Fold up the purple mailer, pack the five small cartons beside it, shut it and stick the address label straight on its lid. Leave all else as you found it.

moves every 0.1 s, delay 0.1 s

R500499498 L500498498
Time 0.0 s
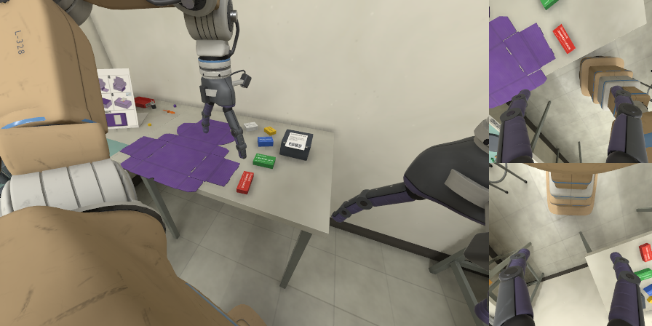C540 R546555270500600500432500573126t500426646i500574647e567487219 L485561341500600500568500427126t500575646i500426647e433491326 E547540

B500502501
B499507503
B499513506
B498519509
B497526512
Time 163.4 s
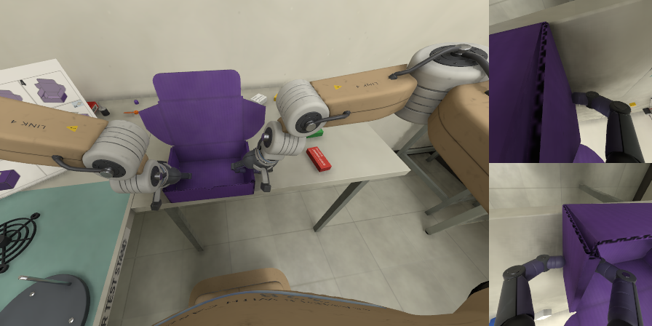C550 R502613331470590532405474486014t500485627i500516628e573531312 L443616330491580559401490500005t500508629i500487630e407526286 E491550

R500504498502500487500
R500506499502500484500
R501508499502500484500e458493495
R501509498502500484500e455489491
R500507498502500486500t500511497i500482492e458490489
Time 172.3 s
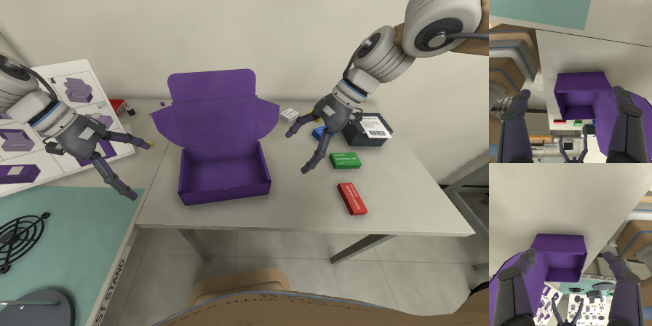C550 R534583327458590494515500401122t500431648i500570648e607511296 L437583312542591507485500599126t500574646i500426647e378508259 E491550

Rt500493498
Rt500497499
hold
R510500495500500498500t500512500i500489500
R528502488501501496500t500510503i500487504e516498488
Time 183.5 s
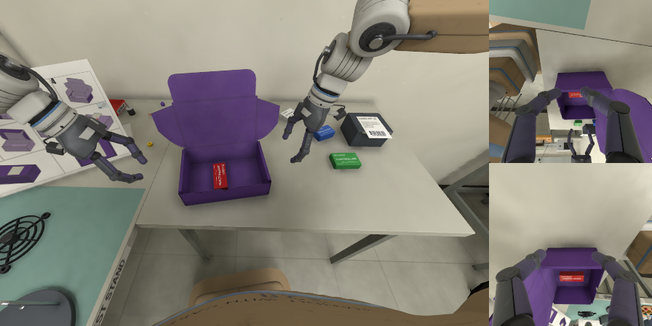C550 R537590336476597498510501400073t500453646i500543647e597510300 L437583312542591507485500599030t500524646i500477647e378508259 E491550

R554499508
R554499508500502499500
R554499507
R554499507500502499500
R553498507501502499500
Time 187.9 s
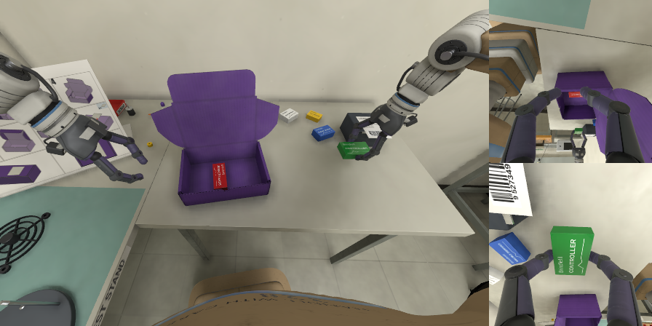C550 R587596345476597500503501400049t500468646i500533646e615518292 L437583312542591507485500599030t500524646i500477647e378508259 E491550

R500488499
R500498499
hold
hold
hold
R479492496500499500500
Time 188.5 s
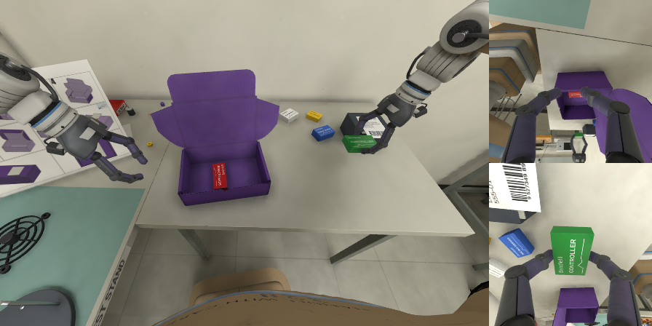C550 R587594345476597500503500400049t500468646i500533646e615517292 L437583312542591507485500599030t500524646i500477647e378508259 E491550

R458486492
R447488490500498500500
R446494490
R445498490500498501500e478496514
R445498490500497501500
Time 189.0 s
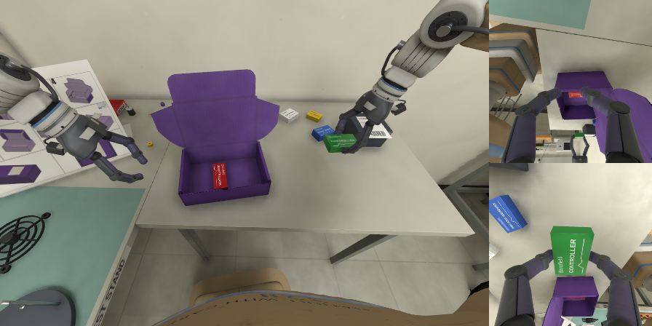C550 R564590341476597499505500400049t500468646i500533646e608514296 L437583312542591507485500599030t500524646i500477647e378508259 E491550

R446498490
R446498490500498501500
R446498490500497501500
R446499490
R446499490500498500500
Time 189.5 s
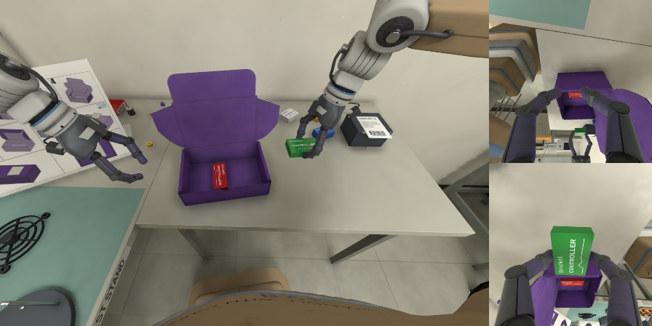C550 R535590336476597498510500401049t500468646i500533646e592513304 L437583312542591507485500599030t500524646i500477647e378507259 E491550

R446499490500497500500
R446498490500497501500e455499508
R449500490500498501500e456500505
R457512492e461506504
R466526493501499501500e467516505
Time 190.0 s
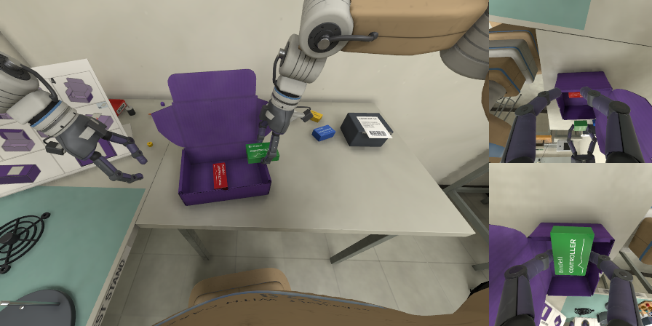C550 R506591331477597496514500401049t500468646i500533646e568513308 L437583312542591507485500599030t500524646i500477647e379508259 E491550

R480537496
R491543498
R498537499
R500526499t500512497i500481496
R501514499t500504499i500494499
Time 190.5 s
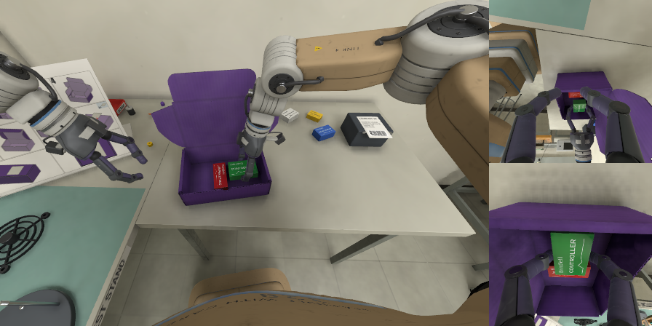C550 R498610330476597496515500401049t500468646i500533647e562525310 L437583312542591507485500599030t500524646i500477647e379507259 E491550

Rt500499500i500501500
R502499499500500500500t500497500i500503500
Rt500496500i500504500
hold
Rt500497500i500501500
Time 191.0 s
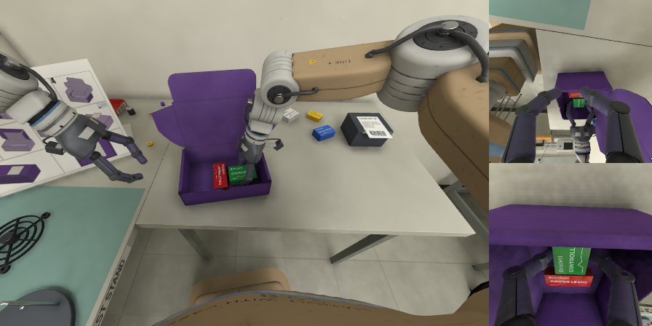C550 R498612330476597497515500401057t500464646i500537647e562526311 L437583312542591507485500599030t500524646i500477647e379507259 E491550

hold
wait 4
R502499499
R503499499
hold
hold
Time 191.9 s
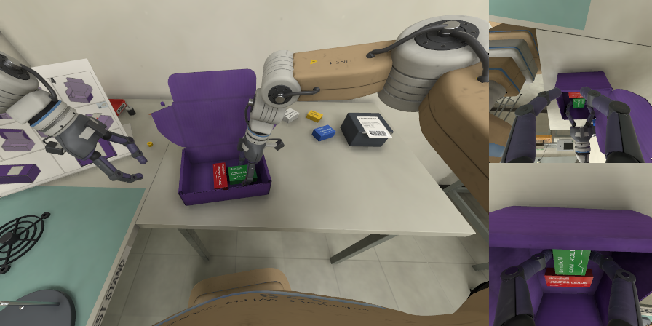C550 R498612330476597497515500401059t500462646i500538647e562526311 L437583312542591507485500599030t500524646i500477647e379507259 E491550

hold
R502485499
R503472499
R504467499
R505466499
R509458499
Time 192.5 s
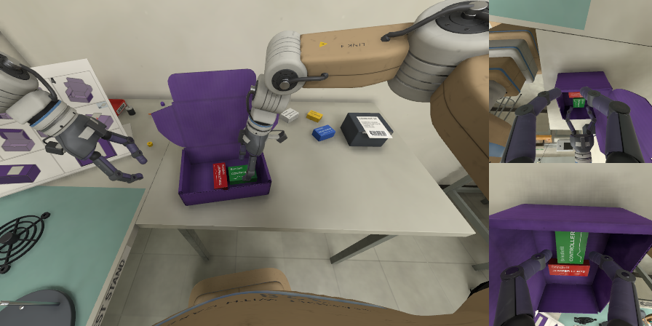C550 R499604330476597497515501401059t500462646i500538647e564521310 L437583312542591507485500599030t500524646i500477647e379507259 E491550

R516454499
R532466498499500501500
R548483497499500503500
R557492497
R558495497499499502500e552501488
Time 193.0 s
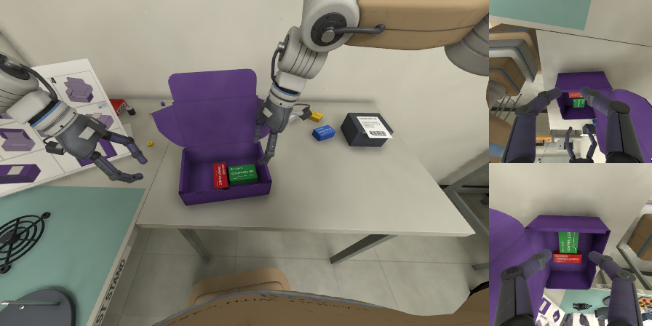C550 R515586330473596497515501401059t500462646i500538647e585511305 L437583312542591507485500599030t500524646i500477647e379507259 E491550

R557497497499499502500e549501484
R558497497499500503500e548503480
R556496497499500502500
R556496497499500502500
R557496497499500502500e534501475
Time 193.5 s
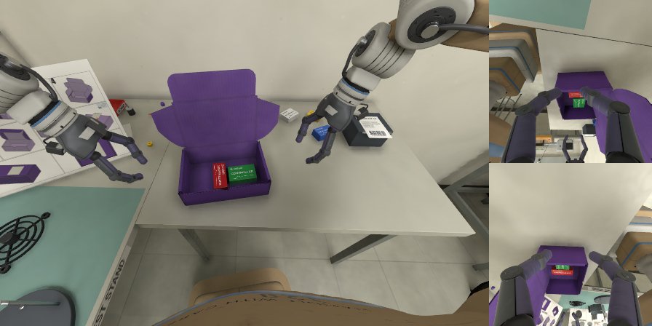C550 R546584329469595496515501401059t500462646i500538647e611514294 L437583312542591507485500599030t500524646i500477647e378508259 E491550

R552496497499500502500e526499477
R531497497e513499487
R510499498
hold
hold
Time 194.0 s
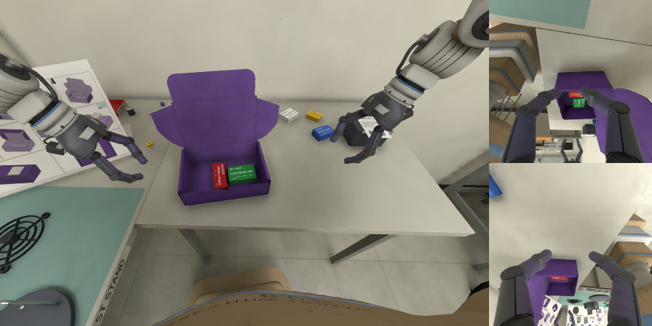C550 R563583328466594495515500401059t500462646i500538647e618513287 L437583312542591507485500599030t500524646i500477647e378508259 E491550

hold
hold
R499498499
hold
hold
R499499499
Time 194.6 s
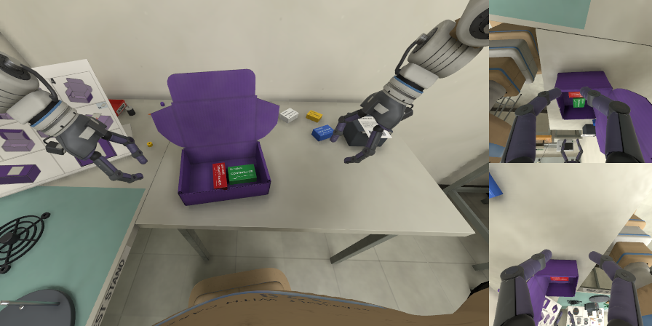C550 R563583328466594495515500401059t500462646i500538647e618513287 L437583312542591507485500599030t500524646i500477647e378508259 E491550

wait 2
B503499505
B511496519
B520492537
B528490551
B533489557
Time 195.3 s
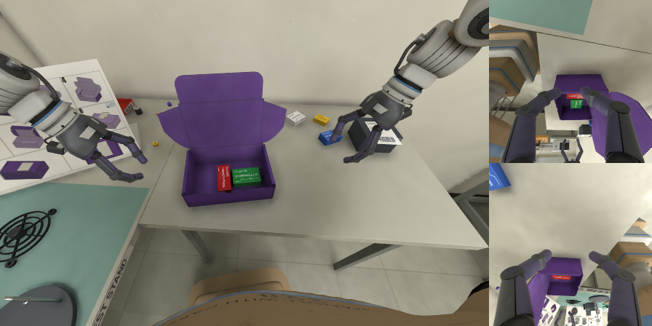C550 R562583329466594495515500401059t500462646i500538647e617513292 L437583312542591507485500599030t500524646i500477647e378508260 E491550

B533489557
B527490548
B519493534
B508497515
hold
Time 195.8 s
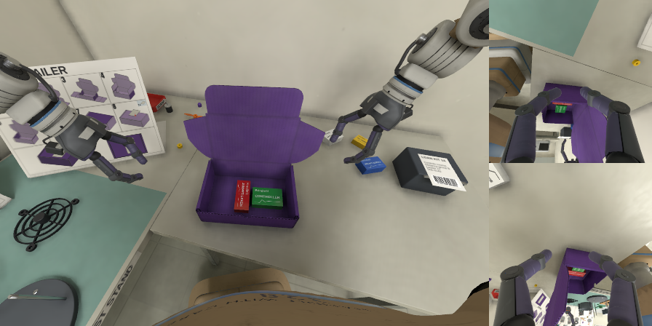C551 R563583328466594495515500401059t500462646i500538647e618513286 L437583311542591507485500599030t500524646i500477647e378507258 E491550

hold
hold
hold
hold
hold
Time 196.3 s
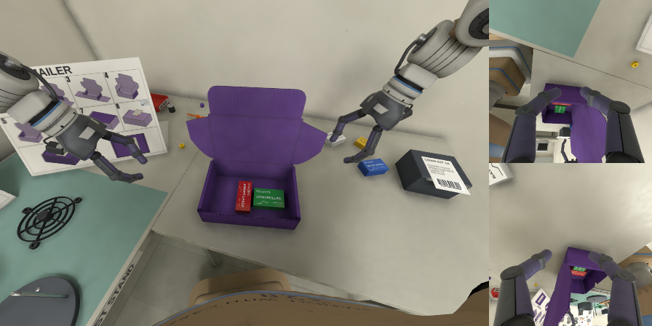C550 R563583328466594495515500401059t500462646i500538647e618513287 L437583312542591507485500599030t500524646i500477647e378508259 E491550

R502499499500501500500t500501500i500499500
R512500506500507499500t500503500i500496500
R523502513500514499500t500508499i500489498
R528502517499518499500t500503500i500496500
R528502517499518498500t500499500i500502500
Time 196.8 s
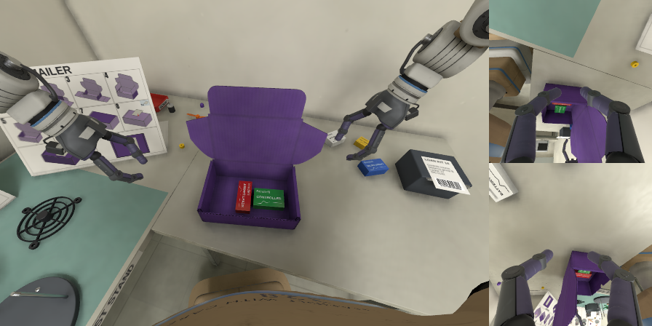C550 R569584333466594499501499400048t500467646i500531646e620515286 L437583312542591507485500599030t500524646i500477647e378508259 E491550

R528502516500518497500
R528502516500518497500
R528502517500518498500t500499500
R528503517500518498500
R527503516500517498500
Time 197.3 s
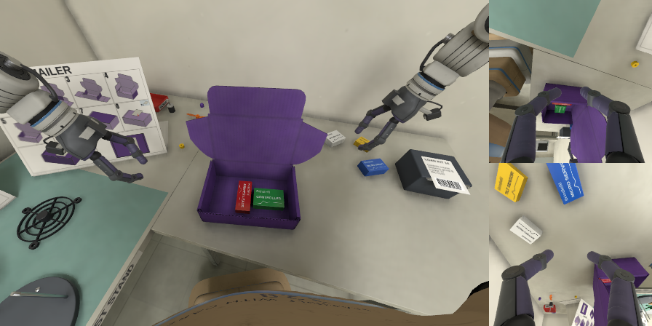C550 R585586343471595508468498405054t500464646i500535646e621517285 L437583312542591507485500599030t500524646i500477647e378508259 E491550

R528502517500518498500
R528502517500518498500
R528502517499518497500
R528502517500518497500
R527502517500519497500
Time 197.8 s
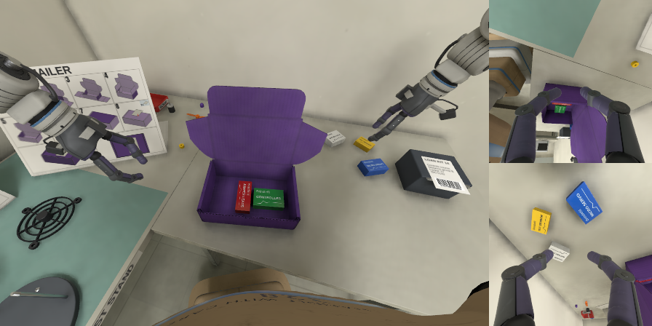C550 R600588353478596515439498421054t500464646i500535646e619518288 L437583312542591507485500599030t500524646i500477647e378508259 E491550

R527501517500518498500
R526501516500517498500
R516500510500510498500
hold
R499498499501501499500
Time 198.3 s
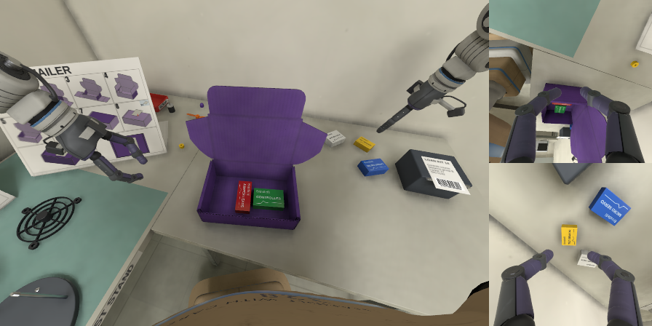C550 R613590360485597519420499440054t500464646i500535646e613519294 L437583312542591507485500599030t500524646i500477647e378507259 E491550

hold
hold
hold
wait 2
R498499497
hold
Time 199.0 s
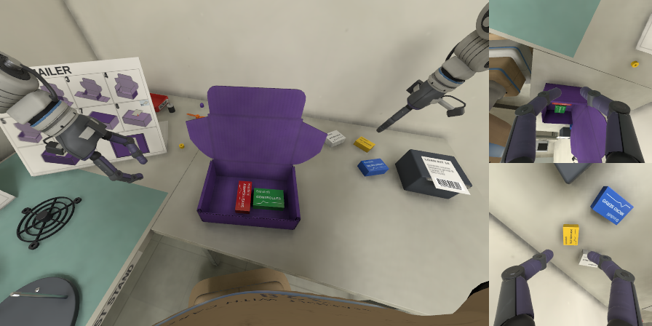C550 R613590361486597520420500440054t500464646i500535646e614519293 L437583312542591507485500599030t500524646i500477647e378507259 E491550

hold
R499498498
hold
R498501499t500499500i500501500
R497517501500499500500
R495535504500498500500e496516508
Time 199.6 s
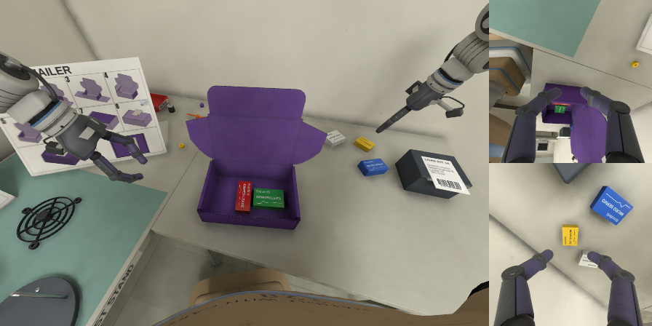C550 R612593361486597520420500440055t500464646i500536646e614520294 L437583312542591507485500599030t500524646i500477647e378508259 E491550

R495542506
R494541505
R495532504
R496523502
R498512501
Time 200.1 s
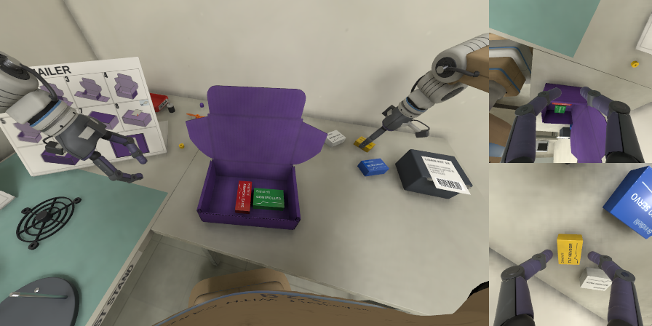C550 R610613364485597519421500439056t500463646i500536646e612530297 L437583312542591507485500599030t500524646i500477647e378507259 E491550

R499503499
hold
Rt500506500i500494500
R499498499t500512500i500488500
Rt500512500
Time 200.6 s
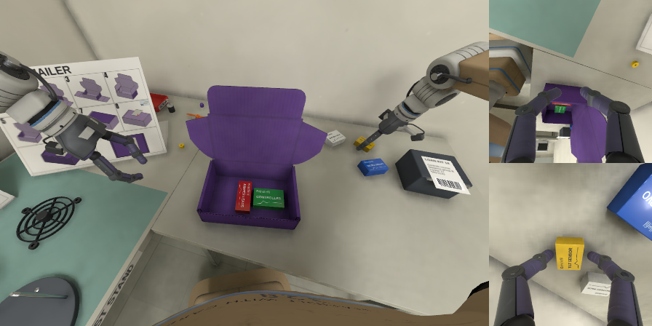C550 R609614364485597519421500439045t500469646i500531646e612531297 L437583312542591507485500599030t500524646i500477647e378507259 E491550

Rt500512500i500488500
Rt500502499i500497499
Rt500507497i500488496
Rt500512495i500479492
Rt500514495i500478492
R500495498t500515495i500478493
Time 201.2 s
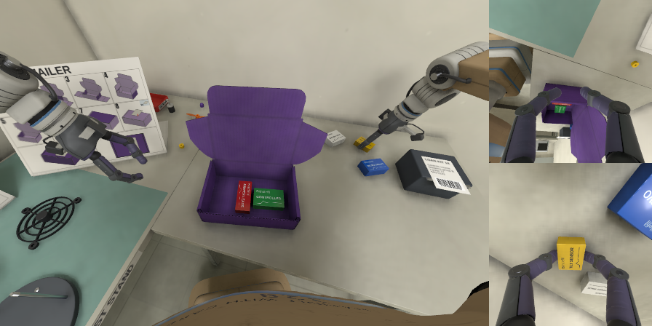C550 R609614364485597519421500439034t500475645i500525646e612531297 L437583312542591507485500599030t500524646i500477647e378507259 E491550

R501478496
R502460494
R503451492
R503453492
R501471495
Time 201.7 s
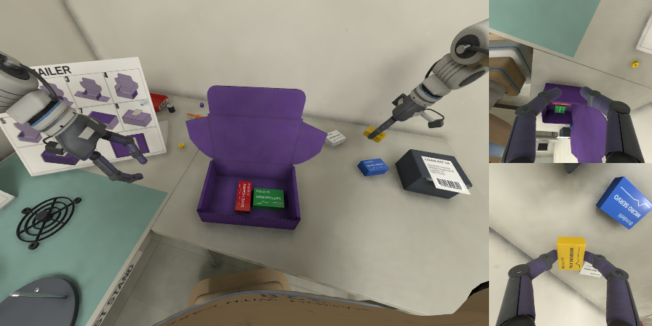C550 R611596362485597520421501439034t500475645i500525646e614521294 L437583312542591507485500599030t500524646i500477647e378507259 E491550

R499489497
hold
hold
R484491485499497500500
R468485471500495500500
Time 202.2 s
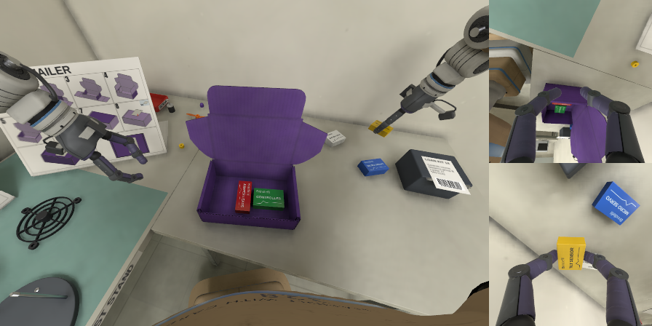C551 R609592360485597519422500438034t500475645i500525646e615519292 L437583312542591507485500599030t500524646i500477647e378507259 E491550

R462488462500493500500e524496475
R462493458500492500500e520497477
R462497458499491501500e515498481
R462499458499491501500e511499485
R462499456499490501500
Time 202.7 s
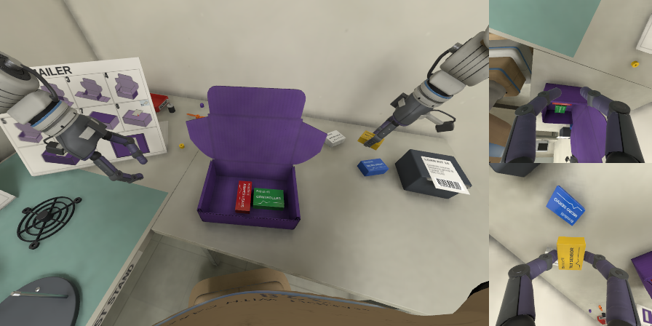C550 R589589340483597518431501427034t500475645i500525646e626518280 L437583312542591506485500599030t500524646i500477647e378508259 E491550

R462498455499490501500
R462498456499491501500
R462498457499491501500
R462498457499490501500
R462498458498490501500
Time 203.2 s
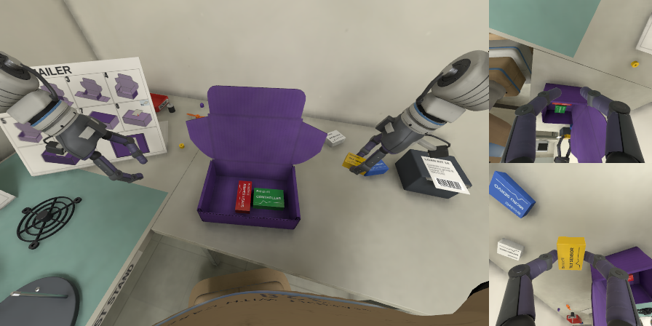C550 R569589317480597515445501417034t500475645i500525646e627517278 L437583312542591507485500599030t500524646i500477647e378507259 E491550

R459498461498490501500e484483513
R456499468499491500500e475474519
R451499481499491500500e464475528
R447499495499490501500e454481533
R444500502499490501500e449486533
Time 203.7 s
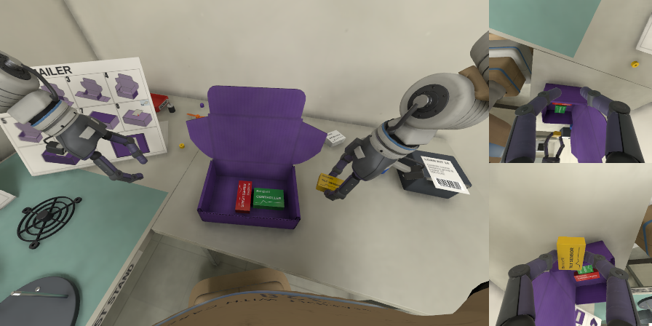C550 R545589305479597510460501408034t500475645i500525646e611506290 L437583312542591507485500599030t500524646i500477647e378508260 E491550

R443500504499490501500e447490529
R443499504500491502500
R443499504500491502500
R444500505500491501500
R444500505500491501500
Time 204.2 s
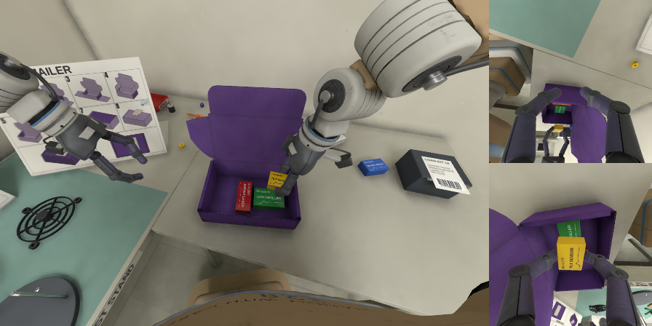C550 R515589307478597506476500403034t500475645i500525646e582503302 L437583312542591507485500599030t500524646i500477647e379507259 E491550

R444499505500491501500e448502507
R446502505501491501500e449503503
R454514504501492501500e455512504
R463528503500494501500e462522506
R478539502e474528508
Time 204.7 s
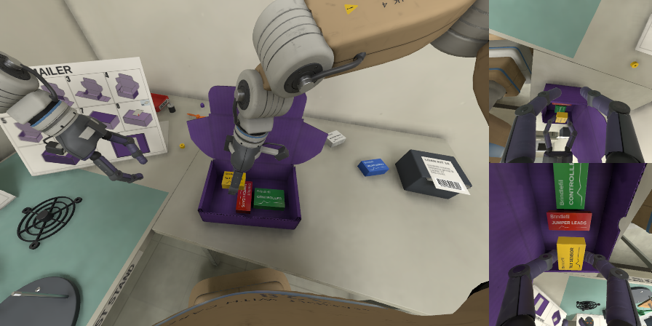C550 R490596310477597502490499400034t500475645i500525646e557507304 L437583312542591507485500599030t500524646i500477647e379507259 E491550

R490543501
R496538499501500502500
R498528499t500511497i500483495
R500515499t500504499i500494499
R501504499t500499500i500501500
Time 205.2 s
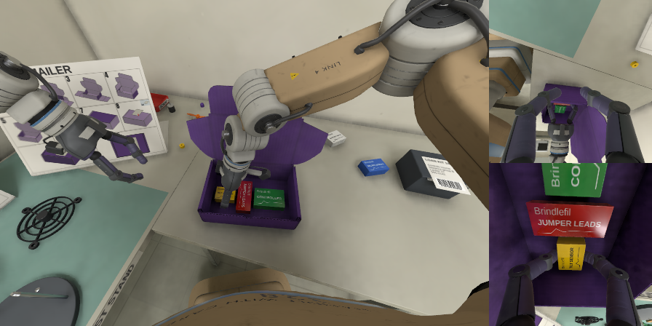C550 R486613310476597502491500400035t500474646i500526646e552519307 L437583312542591507485500599030t500524646i500477647e379507259 E491550

R501499499t500497500i500503500
Rt500496500i500504500
hold
Rt500498500
Rt500498500i500502500
hold
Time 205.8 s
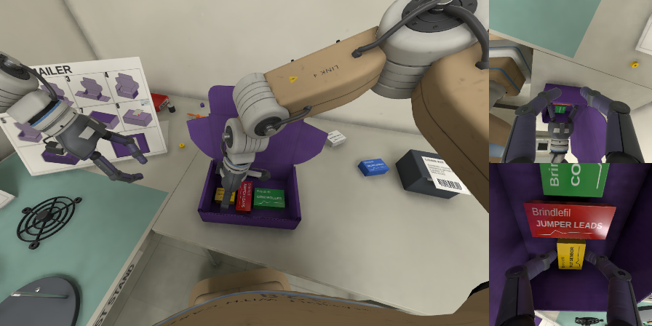C550 R486613310476597502491500400046t500468646i500531646e552519307 L437583312542591507485500599030t500524646i500477647e379507259 E491550

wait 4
R502499499
R503499500
hold
R502499499
hold
hold
R502485499
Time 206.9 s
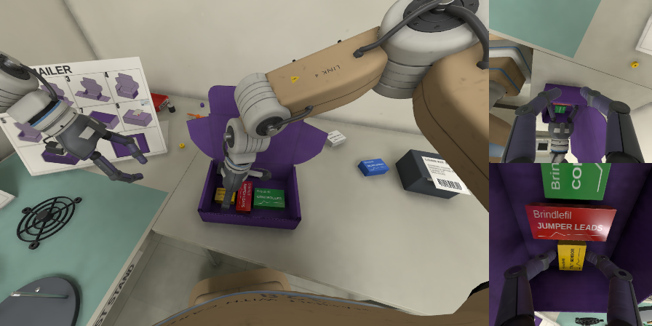C550 R487613311476597502491500400046t500468646i500531646e552519308 L437583312542591507485500599030t500524646i500477647e379507259 E491550

R504471499
R505466499
R505466498
R511462498500500499500e512475492
R520461497500499499500e519473491
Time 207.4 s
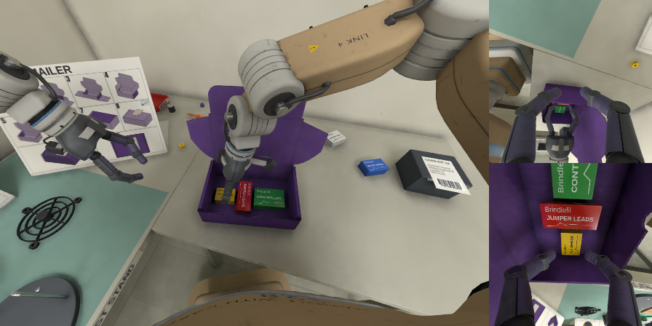C550 R489598310476597502491500400046t500468646i500531646e558508305 L437583312542591507485500599030t500524646i500477647e379507259 E491550

R535474495500497498500e530480494
R547490494500496497500t500493500i500507500
R553497494500496497500t500491500i500508500
R554498493499496497500
R553499493499496496500i500504500
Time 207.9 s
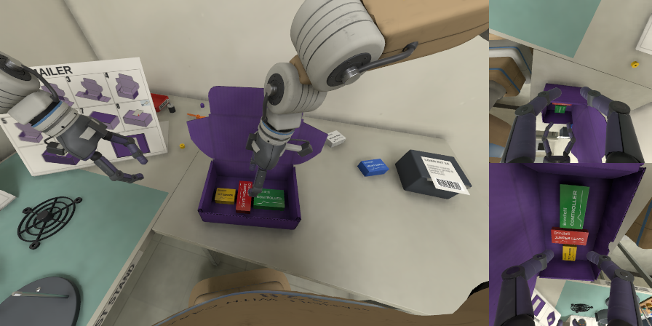C550 R510589308479598502496501400059t500461646i500537646e579502302 L437583312542591507485500599030t500524646i500477647e379508259 E491550

R553499493500496496500
R554499493500496496500e542499485
R553498493500496496500e541500482
R553498493500496496500e541503481
R552499494499496496500e539506480
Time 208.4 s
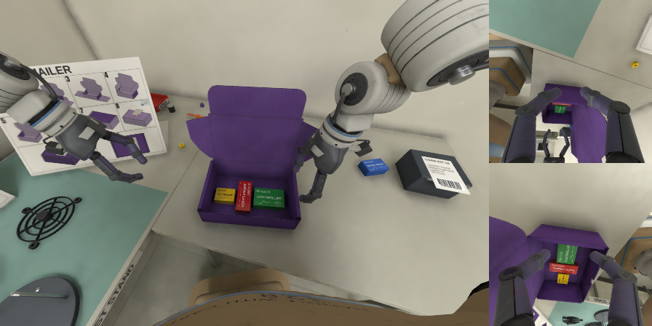C550 R538589305485599501504502400063t500460646i500539646e603502293 L437583312542591507485500599030t500524646i500477647e378507259 E491550

R552499499499496496500e537509479
R552499505500495496500e533511479
R550499515500495496500e525510483
R546500524500496496500
R543500530501496496500
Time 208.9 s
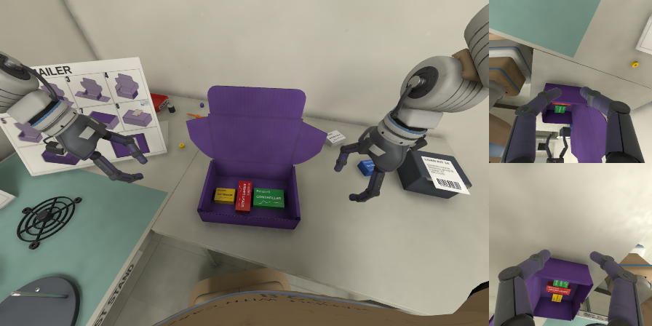C550 R565589309489599499512501401063t500460646i500540646e619508283 L437583312542591507485500599030t500524646i500477647e378508259 E491550

R543500531501496496500
R543500530501497495500
R543500529501497495500
R544500530501496496500e494498506
R544500530501496496500
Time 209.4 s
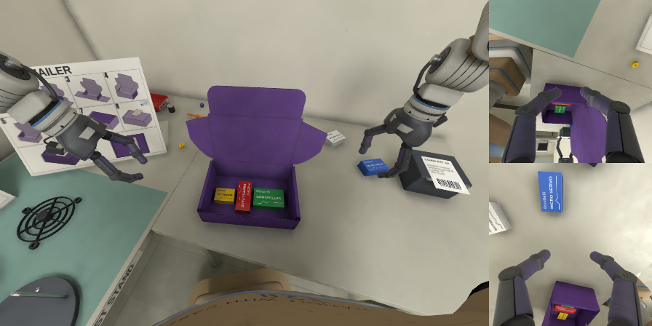C550 R586589324494600499518500402063t500460646i500539646e621510282 L437583312542591507485500599030t500524646i500477647e378508259 E491550

R540499528501496495500
R536500525501497496500
R521499515502498497500
R508499505
hold
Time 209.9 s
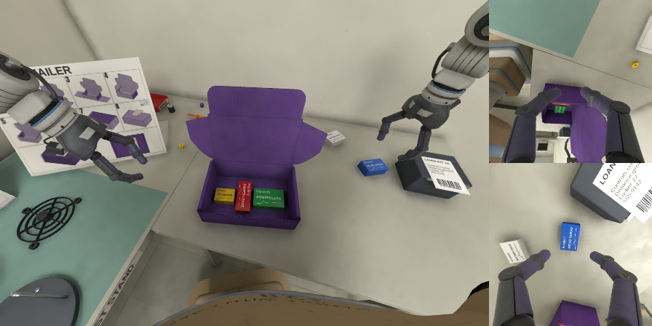C550 R605590337499600500524500403063t500460646i500540646e617510286 L437583312542591507485500599030t500524646i500477647e378508259 E491550

hold
R500498499
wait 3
R499499499
R498499499
hold
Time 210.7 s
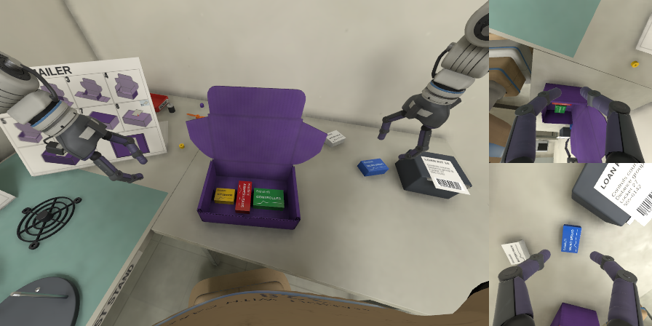C550 R605590337500600500524500403063t500460646i500540646e617510286 L437583312542591507485500599030t500524646i500477647e378508259 E491550

R499498498
hold
hold
R499516497500504500500t500503500i500496500
R498534496500507500500t500506500i500491499
R498540497500506500500t500502500i500497500
